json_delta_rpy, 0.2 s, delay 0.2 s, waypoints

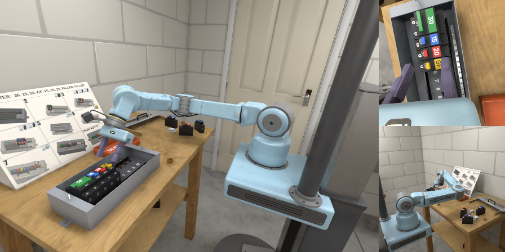R 546 384 1013, 1 64 -77, 100 -1 1, 50. Camera 104 747 1325, 35 -86 -37, -91 -40 6

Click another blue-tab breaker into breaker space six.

{"arm": {"position": {"x": 0.0, "y": 0.0, "z": 70.0}, "rotation": {"roll": 0.3, "pitch": -0.3, "yaw": -0.1}}}
